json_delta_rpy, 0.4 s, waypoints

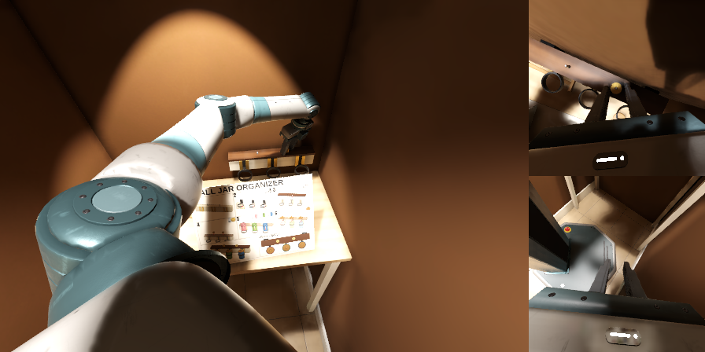R 188 -176 701, 18 56 -81, 98 -17 10, 30. L 700 579 1008, 3 32 -95, 100 -5 2, 35. Base. Head 48 46. Camera 108 61 1652, 46 52 -72, 75 -66 0

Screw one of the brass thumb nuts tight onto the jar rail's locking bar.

{"right": {"position": {"x": -0.4, "y": 0.2, "z": 0.2}}, "left": {"position": {"x": -1.2, "y": 0.7, "z": 0.6}, "rotation": {"roll": 0.9, "pitch": 1.0, "yaw": 0.2}}, "base": {"forward": 0.0, "left": 0.1, "turn_left": 0.0}}
